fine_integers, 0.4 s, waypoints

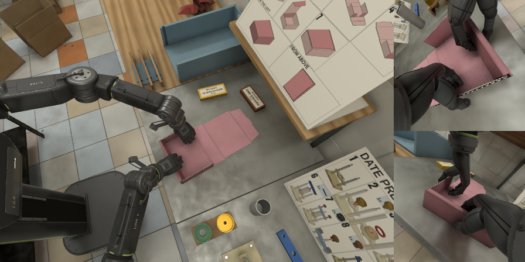R 554 -27 841, 4 27 -96, 97 23 10, 14, tips 13 32 104, 17 58 105, 3 59 105, -10 59 102, -23 57 92. L 625 63 838, -9 36 -93, -43 83 36, 31, tips 12 -13 105, 17 -55 103, 4 -59 103, -11 -65 102, -23 -68 92. Base. Camera 601 -276 1641, 11 39 -92, 95 -31 -2
55415,-2690,84108,-18357,-23440,-3627,1387,1305,3172,10361,1720,5775,10483,280,5863,10473,-1027,5887,10160,-2319,5735,9199,62497,6257,83819,7076,-30020,-5943,3143,1244,-1289,10457,1745,-5511,10301,380,-5873,10336,-1051,-6492,10184,-2317,-6815,9153,0,0,0

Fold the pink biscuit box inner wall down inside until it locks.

55570,-2734,84434,-18459,-23372,-3654,29,1684,6251,8634,1721,3913,9886,353,4868,10158,-1030,5428,10068,-2318,5363,9098,62320,6744,82650,7040,-29905,-6217,5517,1244,-1187,10457,1846,-8269,10449,263,-7794,10577,-1046,-7050,10228,-2316,-6972,9140,18,-14,-5
